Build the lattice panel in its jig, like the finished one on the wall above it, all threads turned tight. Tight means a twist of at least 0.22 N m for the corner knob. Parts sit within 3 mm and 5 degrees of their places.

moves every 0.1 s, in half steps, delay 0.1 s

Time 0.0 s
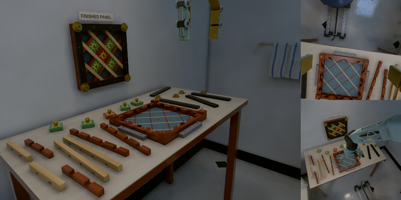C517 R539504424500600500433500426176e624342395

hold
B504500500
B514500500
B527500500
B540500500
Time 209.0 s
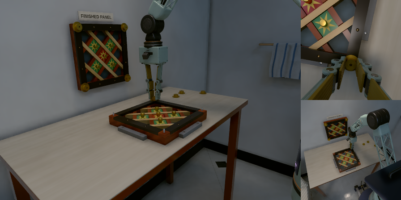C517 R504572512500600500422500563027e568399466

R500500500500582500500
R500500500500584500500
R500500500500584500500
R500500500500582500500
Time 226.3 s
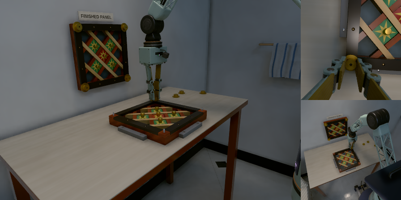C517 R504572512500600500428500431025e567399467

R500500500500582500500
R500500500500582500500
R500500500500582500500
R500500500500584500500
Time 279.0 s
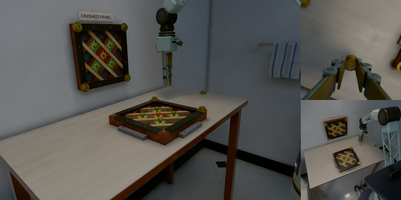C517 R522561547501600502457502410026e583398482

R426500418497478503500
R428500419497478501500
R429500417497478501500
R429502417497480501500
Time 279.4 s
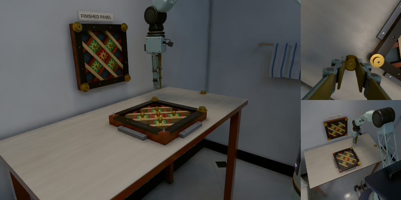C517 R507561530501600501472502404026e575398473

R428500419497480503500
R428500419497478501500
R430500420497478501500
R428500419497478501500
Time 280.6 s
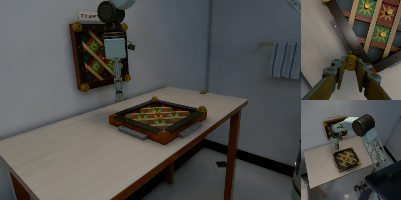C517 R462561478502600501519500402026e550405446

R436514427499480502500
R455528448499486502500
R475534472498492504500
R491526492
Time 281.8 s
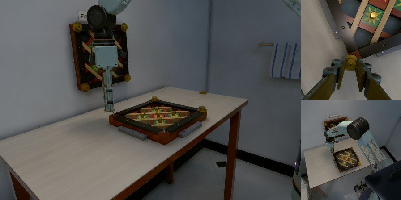C517 R456567463499600501531501405026e543408437

R515506496
R505510498
R500516500
R500518500
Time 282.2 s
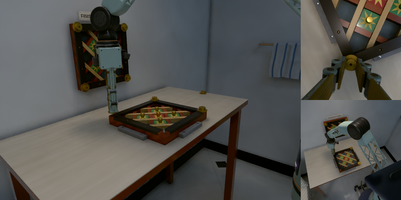C517 R459568462500600500531500405026e544406437

R500516500
R500510500
R500504500
hold
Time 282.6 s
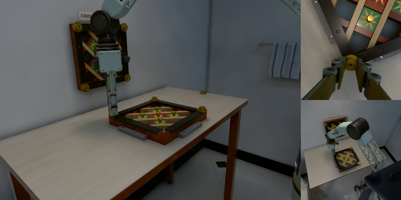C517 R458571462500600500530500405026e543408437

hold
R500502500500532500500
R500502500500568500500
R500502500500584500500
R500502500500584500500
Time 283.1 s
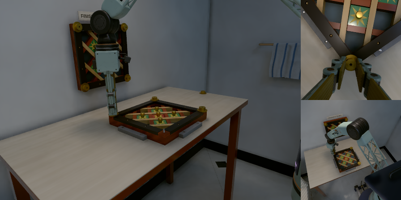C517 R458571462500600500500500400025e543408437

R500502500500584500500
R500502500500584500500
R500502500500584500500
R500502500500584500500
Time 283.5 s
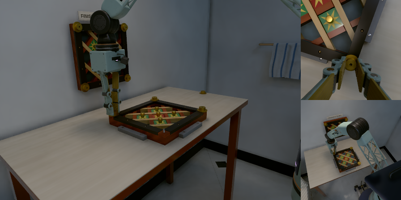C517 R458571462500600500442500418025e543408437

R500502500500584500500
R500502500500584500500
R500502500500584500500
R500502500500584500500
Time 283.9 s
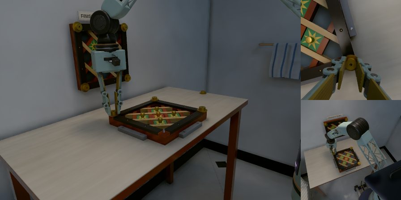C517 R458571462500600500406500467025e543408437

R500502500500584500500
R500502500500584500500
R500502500500586500500
R500502500500584500500
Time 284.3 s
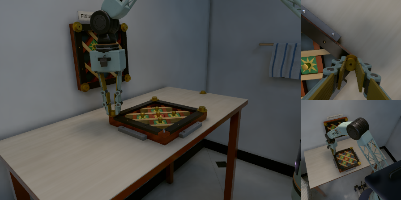C517 R459571462500600500404500527025e543408437

R500502500500584500500
R500502500500584500500
R500502500500584500500
R500502500500584500500
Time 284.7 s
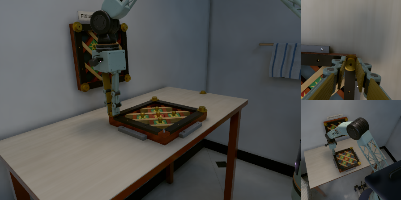C517 R459571462500600500437500578025e543408437

R500502500500586500500
R500502500500582500500
R500502500500568500500
R500502500500550500500
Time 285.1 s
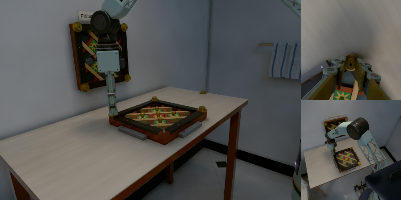C517 R459571462500600500492500600025e543408437

R500502500500526500500
R500502500500508500511
hold
R500502500500500500500
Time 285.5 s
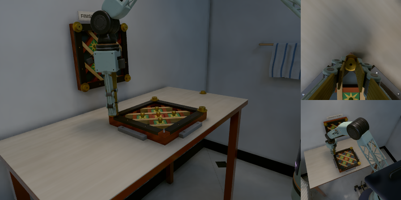C517 R459571462500600500509500600025e543408437

hold
hold
hold
R500502500500496500500
R498500499500484500500
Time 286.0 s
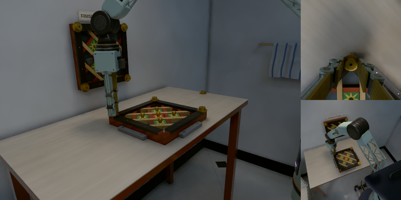C517 R459571462500600500509500600036e543408437

R498498499500468500500
R500498500500444500500
R500498500500424500500
R500500500500416500500
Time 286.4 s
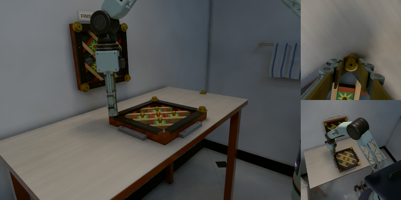C517 R458571462500600500493500600036e543408437

R500500500500416500500
R500500500500414500500
R500500500500414500500
R500500500500414500500
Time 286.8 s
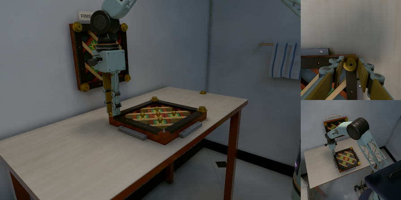C517 R459571462500600500431500573036e543408437

R500500500500416500500
R500500500500416500500
R500500500500416500500
R500500500500414500500
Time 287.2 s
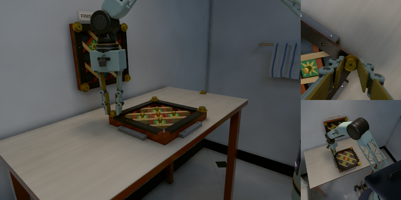C517 R459571462500600500402500519036e543408437

R500500500500414500500
R500500500500416500500
R500500500500416500500
R500500500500416500500
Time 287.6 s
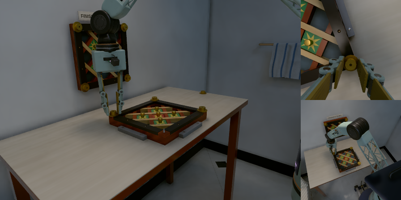C517 R459571462500600500409500458036e543408437

R500500500500414500500
R500500500500414500500
R499500502500416500500
R500500500500416500500
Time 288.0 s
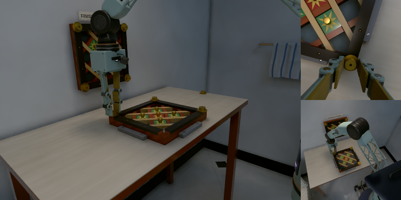C517 R459571462500600500444500417036e543408437

R500500500500414500500
R500500500500414500500
R500500500500416500500
R500500500500416500500
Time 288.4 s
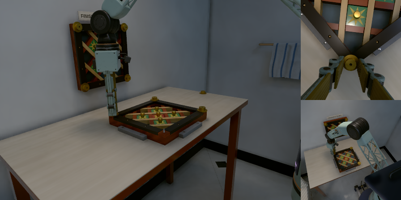C517 R458571462500600500511500401036e543408437

R500500500500414500500
R500500500500414500500
R500500500500416500500
R500500500502416501500
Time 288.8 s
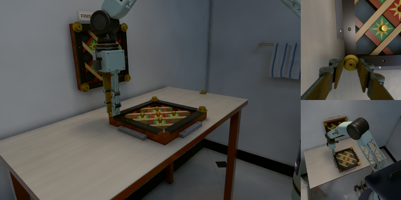C517 R458571462500600500567500426036e543408437

R500500500500414500500
R500500500500414500500
R499500502500416500500
R500500500500416500500
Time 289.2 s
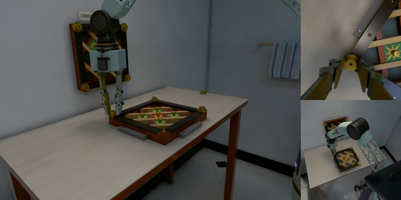C517 R458571462500600500598500479036e543408437

R500500500500416500500
R500500500500414500500
R500500500500424500500
R500500500500446500500
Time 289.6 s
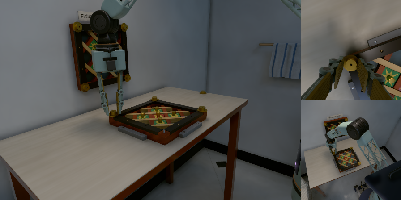C517 R458571462500600500592500540036e543408437

R500500500500468500464
R500500500500486500500
hold
hold
